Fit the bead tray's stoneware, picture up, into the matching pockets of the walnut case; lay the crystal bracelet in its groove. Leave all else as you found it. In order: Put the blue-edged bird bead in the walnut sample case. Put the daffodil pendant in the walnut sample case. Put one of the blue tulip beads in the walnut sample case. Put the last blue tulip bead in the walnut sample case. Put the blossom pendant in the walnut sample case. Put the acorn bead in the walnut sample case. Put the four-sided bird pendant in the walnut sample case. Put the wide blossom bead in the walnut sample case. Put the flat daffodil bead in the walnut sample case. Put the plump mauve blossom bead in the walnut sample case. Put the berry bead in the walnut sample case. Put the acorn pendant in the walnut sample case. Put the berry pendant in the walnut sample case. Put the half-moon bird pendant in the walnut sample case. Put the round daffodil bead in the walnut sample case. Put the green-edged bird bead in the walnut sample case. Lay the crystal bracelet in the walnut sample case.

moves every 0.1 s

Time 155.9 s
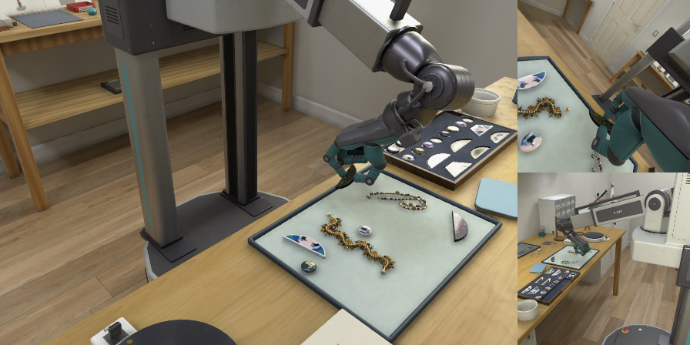C532 R543609418497600502412496546000t518533604i518563605m507533570r492528565l483531556e557551426

R529494516500469500500
R531498516500469500500
R531499516500469500500
R530500516500469500500
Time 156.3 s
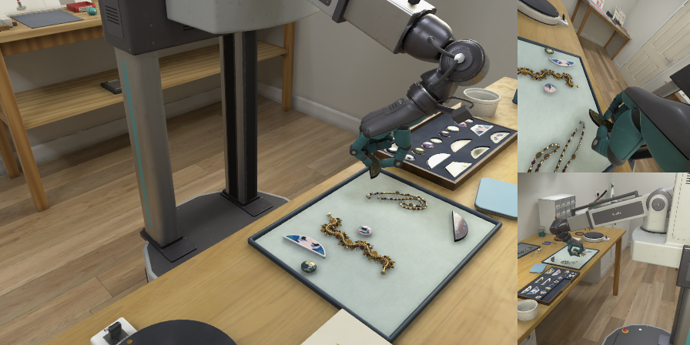C532 R555607425496600500400496501000t518533604i518563605m507533570r492528565l483531556e569549444

R530500516500469500500
R530500516500469499500
R530501516500469499500
R530501517500469499500
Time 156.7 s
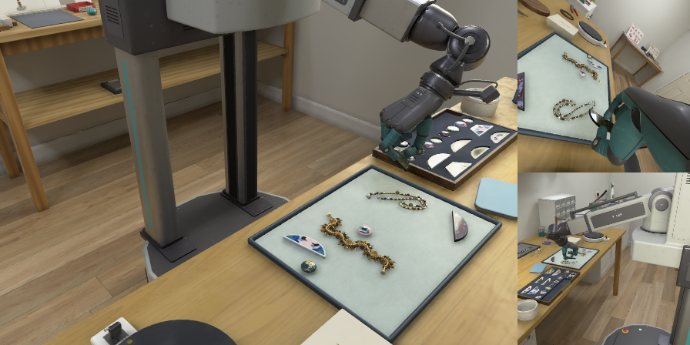C532 R568607432496600499410496456000t518533604i518563605m507533570r492528565l483531556e575549462

R530500516500469499500
R530500516500469499500
R530500516500470499500
R530500516500469499500
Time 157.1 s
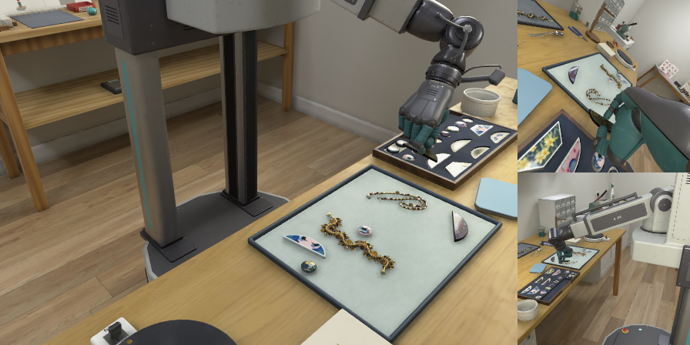C532 R582607439497600497440496420000t518533604i518563605m507533570r492528565l483531556e577549476

R530500516500469499500
R530500516500469499500
R529500515501469499500
R529500515501469499500
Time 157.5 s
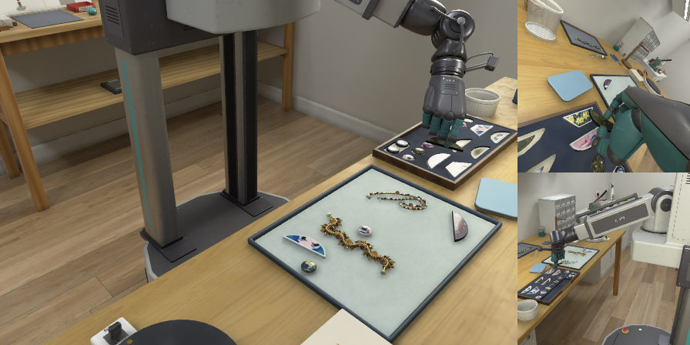C532 R595607447498600496482496402000t518533604i518563605m507533570r492528565l483531556e576548485

R530500515501469499500
R530501515500469499500
R530501515500469498500
R529503515501469498500
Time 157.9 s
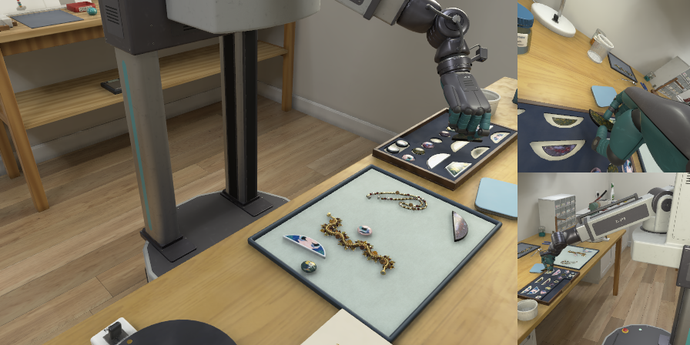C532 R608607454500600496528496404000t518533604i518563605m507533570r492528565l483531556e575548490

R528507514501469499500
R525511511501471499500
R517516507501478499500
R508518502501485499500
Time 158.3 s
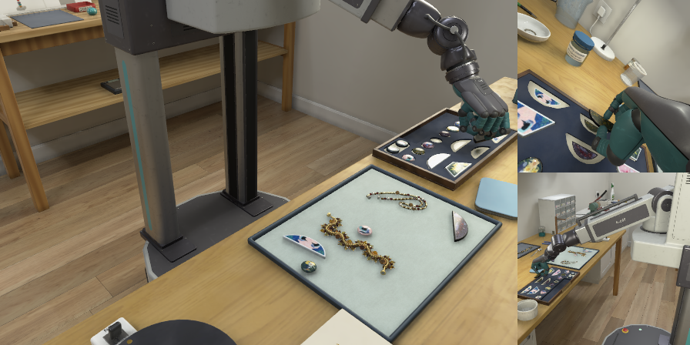C532 R618612460501600496564497424000t518533604i518563605m507533570r492528565l483531556e576552488

R502513499501492499500
R500507498
R500503499501500499500t500506498i502492496r500501498
hold
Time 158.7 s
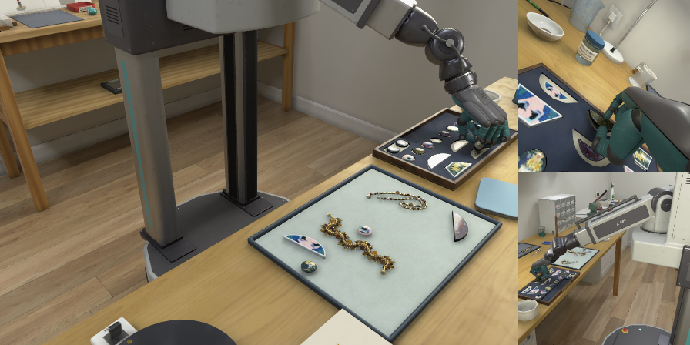C532 R619616460502600497570497429000t518533604i518563605m507533570r492528565l483531556e575556487

hold
R499501498
R499503499500502500500
R500505499500503500500
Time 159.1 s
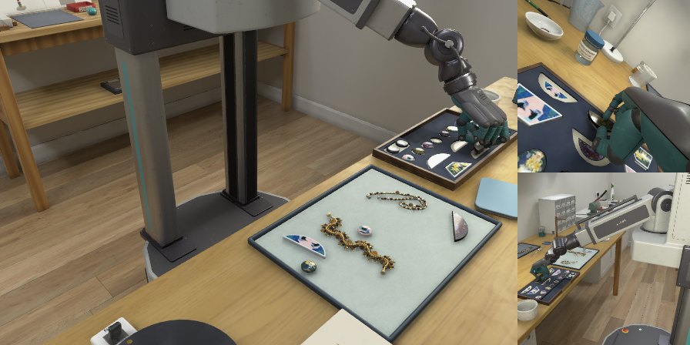C532 R619616460502600497569497428000t517533604i519562605m507533570r492529564l483531556e575556487

R500505499
R500506499
R500505499
R500499499
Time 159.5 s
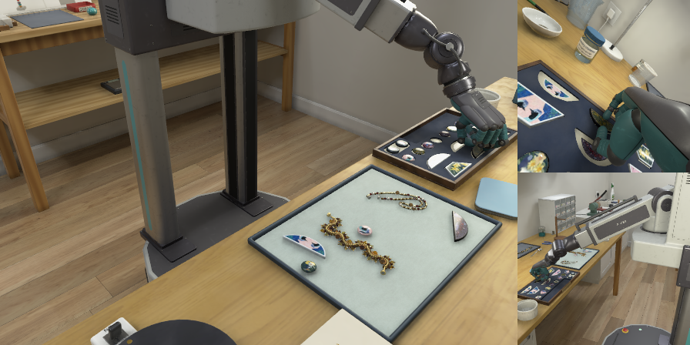C532 R619618460502600497568496427000t517533604i519562605m507533570r492529564l483531556e576558487

hold
R500500499
hold
hold
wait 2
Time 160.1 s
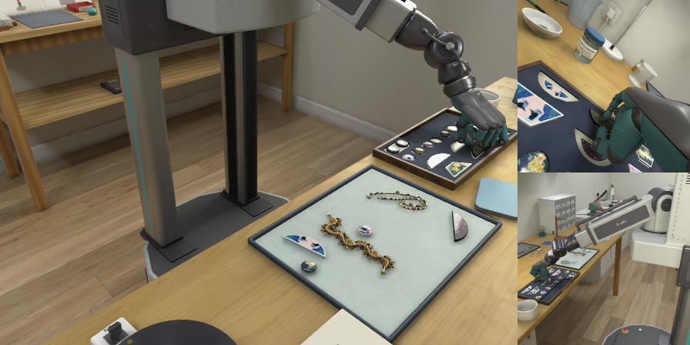C532 R619618460502600497568496427000t517533605i519562605m507533570r492529564l483531556e576557487

Rt501505497i500494497
Rt500502499i500498499r500500499
Rt500499500i500501500r500500499l501500500
Rr499500500l500500499
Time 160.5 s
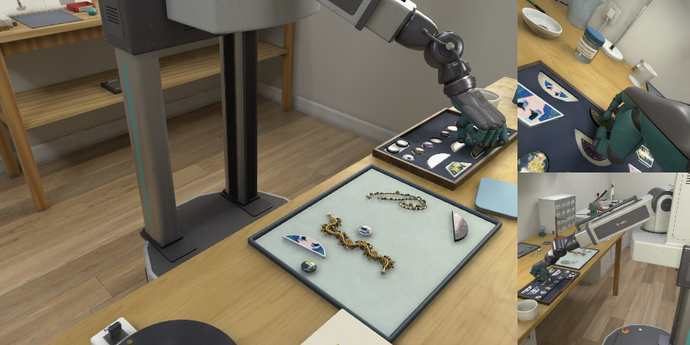C532 R619618460502600497568496427000t517533604i519562605m507533570r492529564l483531556e576557487

Rt500498500i500501500r499500500l499500500
Rt500497500i500503500m500500504r500500503l500500502
Rt500498500i499502500m500501510r500501505l500500508
Rm500501511r500501505l500500510
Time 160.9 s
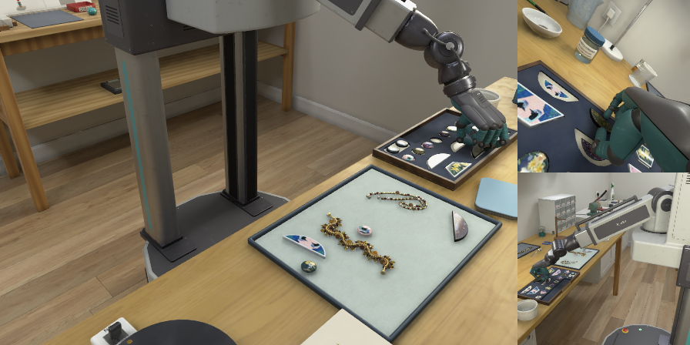C532 R619618460502600497568497427004t517530604i518565605m507533576r492529568l483531560e576557487

Rm499502510l500499508
R500500498m499503507r500501503l500501507
R502500497m500501503r500501503l500502504
R502500497m500501503r500501503l500502504
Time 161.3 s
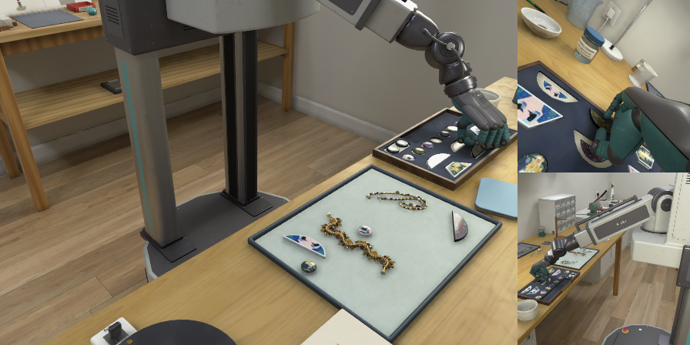C532 R619618459502600497568497427005t517530604i518565605m506535584r492531574l482532567e576557487

Rm500501502r500501503
hold
Rm500501501r499500502l500500502
hold
Rr500500501
R499497499t500498499i499502500r500500501l501500501
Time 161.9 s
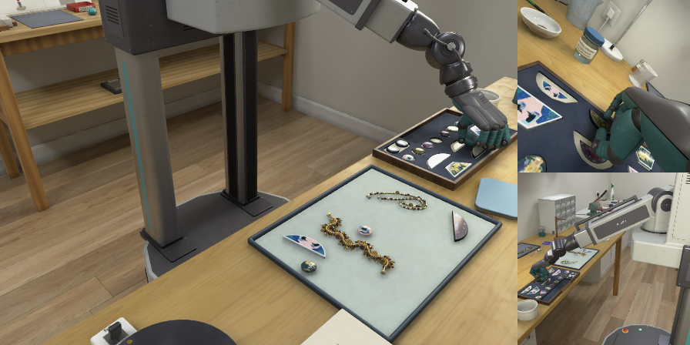C532 R619618459502600497568497427006t517530604i518565605m506536586r491531577l481532570e576557487

R499487497501499500500t500497499i499503500
R496478491501498500500t500498500
R488477477500494500500
R480483463500491500500i500501500
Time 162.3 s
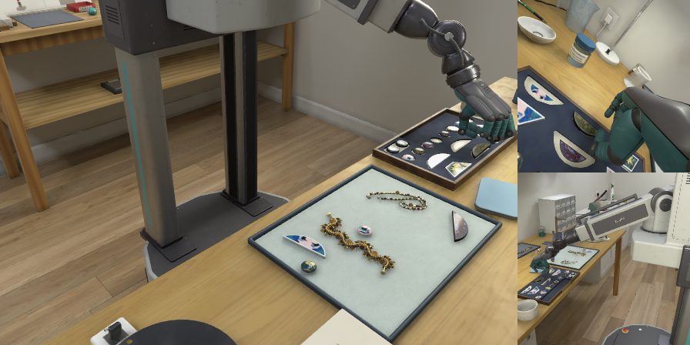C532 R616610453502600498572497431010t518527604i517568605m506536586r491531578l482532570e573551483

R476491455500490499500
R474497451500490500500
R474499450499489500500
R474500450499489500500
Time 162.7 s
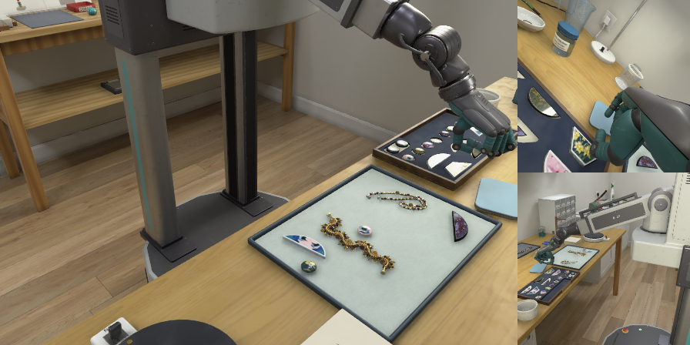C532 R605608433503600498582497443010t518527604i518568605m506536586r491531578l482532570e563549464

R473501450500489500500
R473501451500489500500
R474500451500490500500
R474502451499490500500
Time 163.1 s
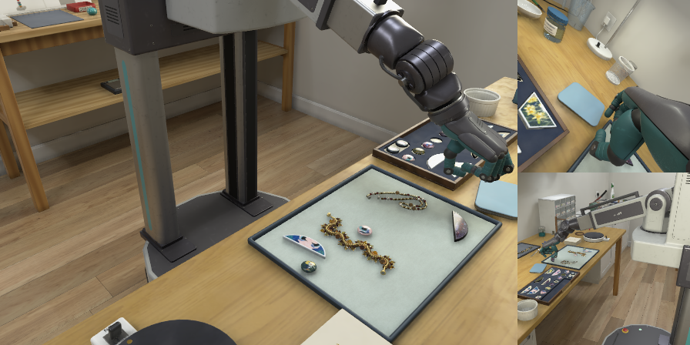C532 R594608412504600499590496456010t518527604i518568605m506536586r491531578l482532570e553550442

R475507452499489500500
R478513458500490501500
R485520472500493501500
R492523486500495500500
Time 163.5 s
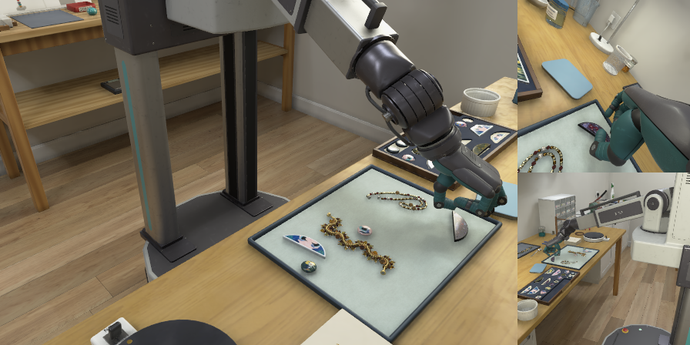C532 R586615397504600500595496469010t518527604i518568605m506536586r491531578l482532570e545555423

R497516495
R500508499
hold
R500501500
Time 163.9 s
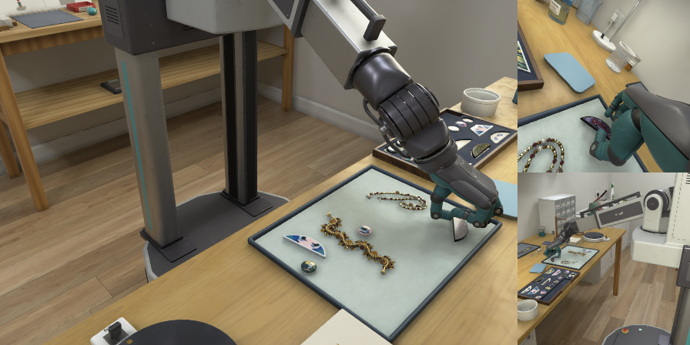C532 R585618396504600500595496470010t518527604i518568605m506536586r491531578l482532570e545559421

hold
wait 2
R501502499
R501504499499500500500
R501506499
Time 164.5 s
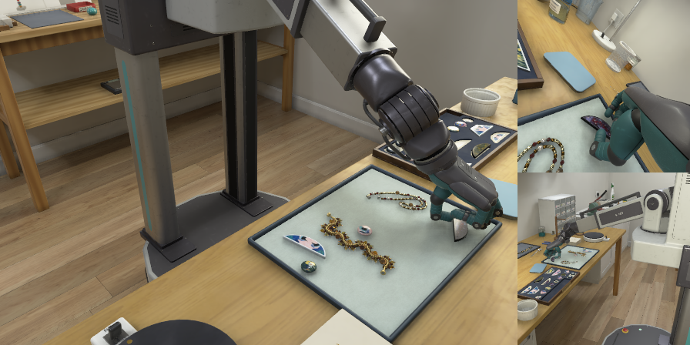C532 R586619396504600499595496470010t518527604i518568605m506536586r491531578l482532570e545560421

R501506500
R500506499
R500505499
hold
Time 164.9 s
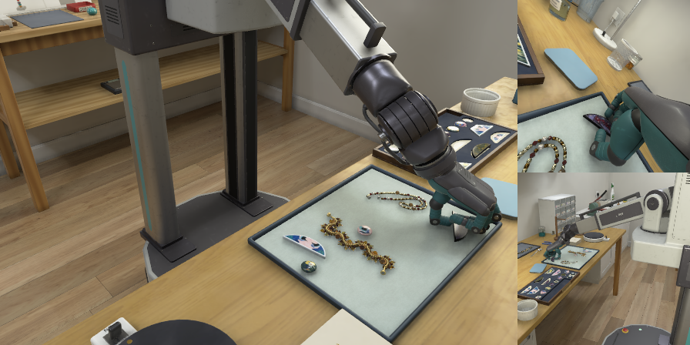C532 R586621396504600499595496470010t518528604i518568605m506536586r491531578l482532570e545562421

hold
Rt500499500
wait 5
R500500500t500503500i500497500
Rt500505501i500495500
Rt500504500
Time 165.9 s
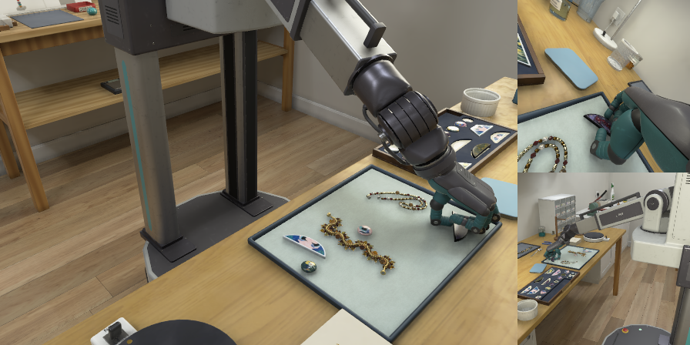C532 R586621396504600499595496470006t517530604i518565605m506536586r491531578l482532570e545562421

Rt500503500i501495499
Rt500499499i500498499
Rt501502498i501496498m500499498r500499497l501500498
Rt501505498i501494497m500498496r500499496l502499496
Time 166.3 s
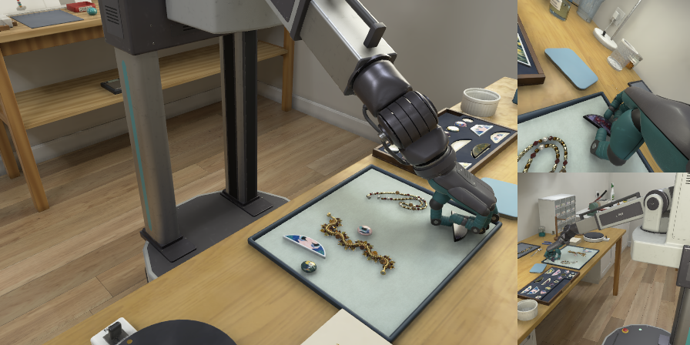C532 R586621396504600499595496470005t518530604i518564605m507536585r491531577l482532569e545562421

Rt501506498m500498496r500499496
Rt500507498i501493497m500498496r500499496l502499496
Rt500507497m500498496r500499496l502499496
Rm500499496r500499496
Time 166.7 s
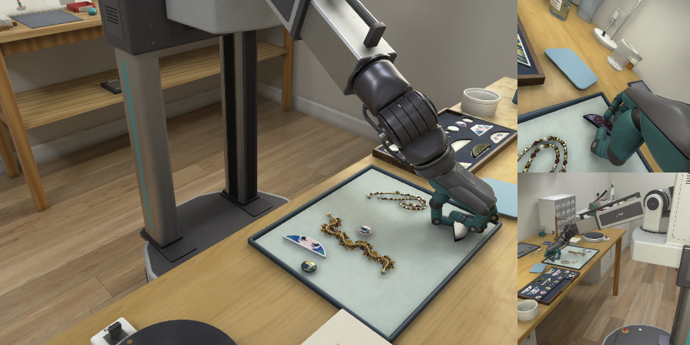C532 R586621396504600499595496470002t518531604i518563604m507533580r492530573l484530564e545562421

Rm500499496r500499496l501499496
Rm500499496r500499496
Rt500505497i500496499m500499496r500499496
hold
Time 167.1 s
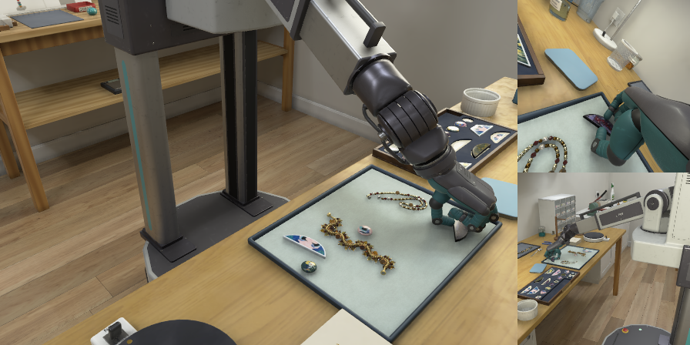C532 R586621396504600499595496470001t518531605i518562604m507532576r492528569l484529560e545562421

Rt500504497i500497499m500500498r500500497l500502500
Rm500501500r500501498l500502501
R500495499
R500485499500498501500
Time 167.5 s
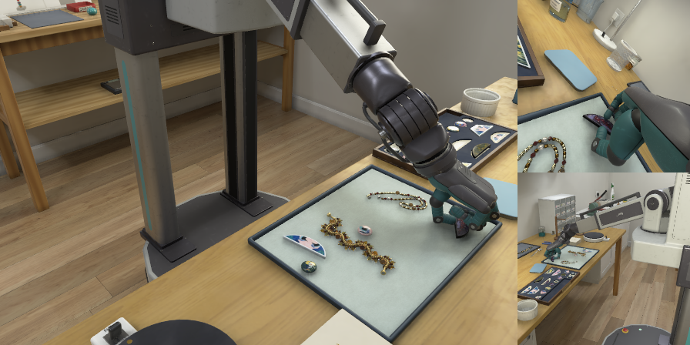C532 R586619396504600499595496470001t518532604i518563605m507533575r492529569l483531560e545561421

R502478503500490501500
R504475508501480500500t500504498i501493497r500500498
R506478516501473500500t500505498m500500499r500500497l501500500
R509484523500470501500i501492496m500500497r500500496l501500499
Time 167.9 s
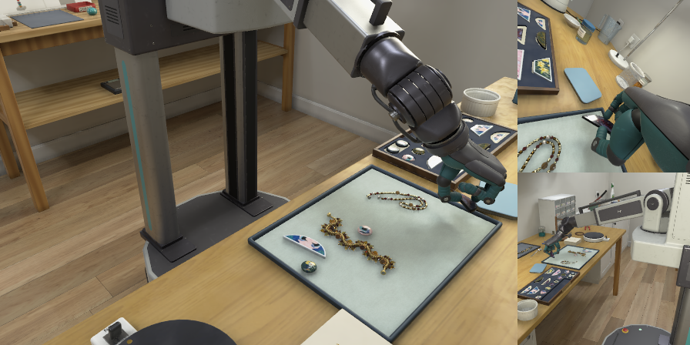C532 R587610401503600500600497501001t518532604i518563605m507533575r492529568l483531560e546553418

R511490528500469501500
R512495529501469500500t500506497m500499497r500500496l500500498
R512499530501468500500
R512500530501468501500
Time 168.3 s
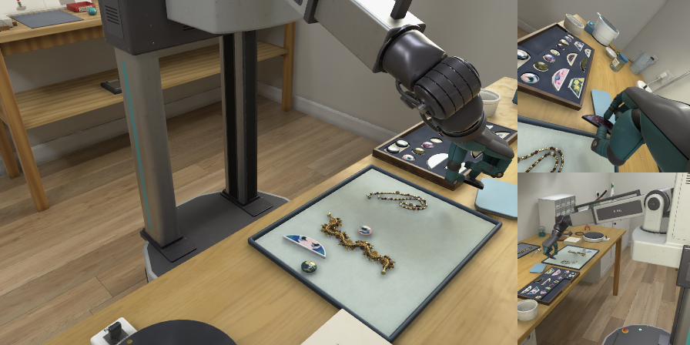C532 R592608414502600500589498545001t518532604i518563605m507532571r492529565l483531557e554550418

R512500531501468501500
R512500531501469500500m500500499r500500498l501500500
R512500531501469500500
R512500530501468501500
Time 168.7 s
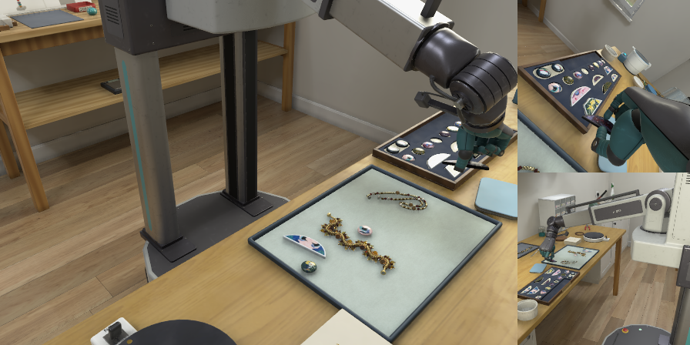C532 R597607428501600501560498580001t518532604i518563605m507532570r492529564l483531557e566550420

R512501530501468501500
R512501531500469500500
R512500531500469500500
R512500531500469501500
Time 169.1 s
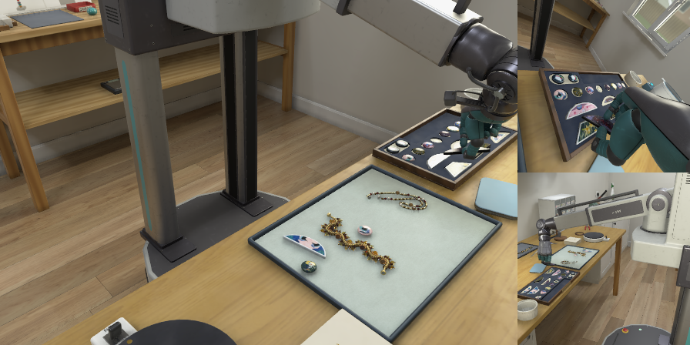C532 R602608441500600501517499599001t518532604i518563605m507532570r493529564l483531557e582550428

R512500530501469501500
R511500531501468500500
R511501531500469500500
R512502531500469500500
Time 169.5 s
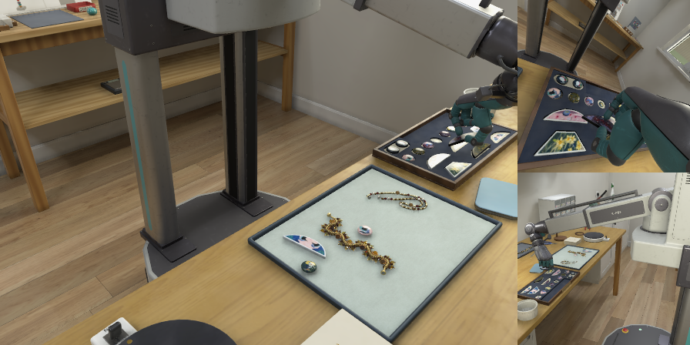C532 R607608455500600500471500596001t518532604i518563605m507532570r493529564l483531557e597550440

R512504529500469500500
R510508528500470500500
R507513521500475500500
R505517512500481500500
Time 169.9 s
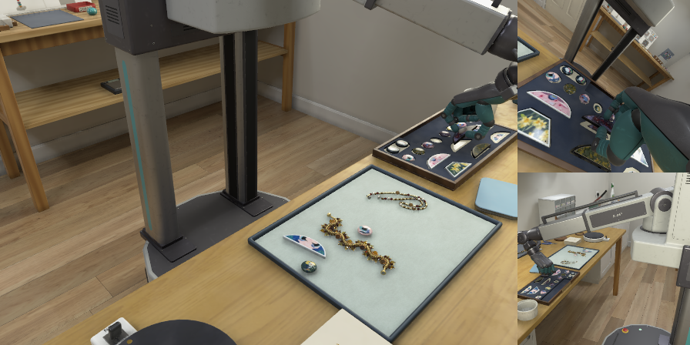C532 R611612465500600500435500576001t518532604i518563605m507532570r493529564l483531557e610553456

R502515505500488500500
R500509501
R500504499
hold
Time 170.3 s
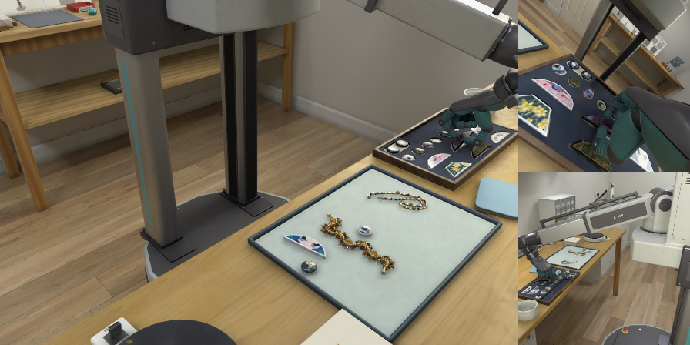C532 R611616466500600500430500571001t518532604i518563605m507532570r493529564l483531557e612557459

hold
hold
R499500499
hold
hold
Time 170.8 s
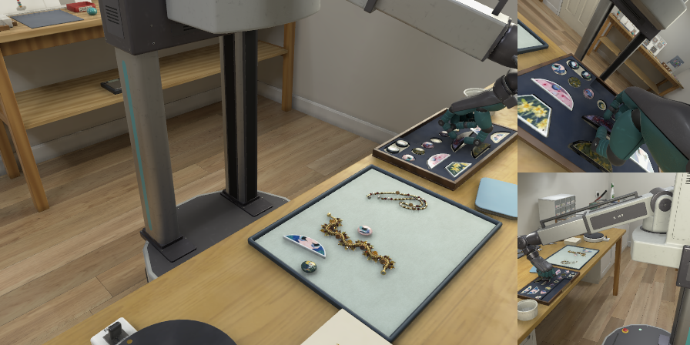C532 R611616466500600500430500571001t518532604i518563605m507532570r493529564l483531557e612557459

R500501500
R501502501
R501504501
R500505500
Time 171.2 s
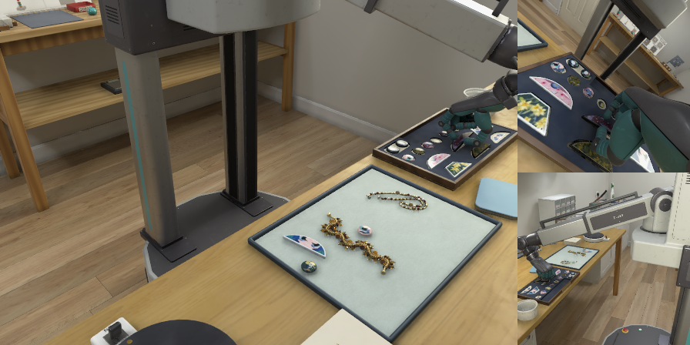C532 R611617466500600500430500571001t518532604i518563605m507532570r493529564l483531557e613558460

R499505499
R499503499
hold
hold
